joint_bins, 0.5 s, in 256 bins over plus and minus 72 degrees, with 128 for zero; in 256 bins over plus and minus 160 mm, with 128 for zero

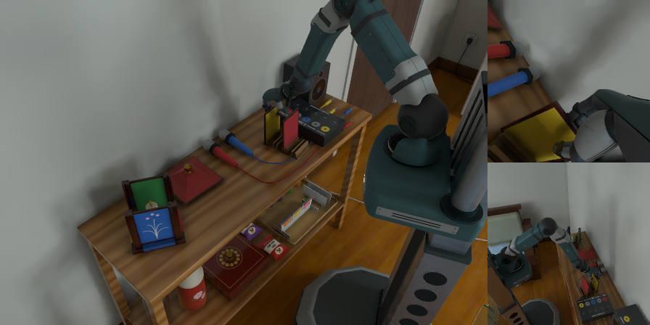R joints 35 48 112 -22 -22, 525 -321 136, -2 -26 -97, 95 -30 6, 17, tips 15 31 124, 24 62 126, 6 63 126. Torso joints 750. Camera 180 909 1052, 26 -69 -68, -94 -35 -1

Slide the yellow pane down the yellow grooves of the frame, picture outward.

128 128 128 128 128 0 128 136 128 128 119 128 128 119 128 128
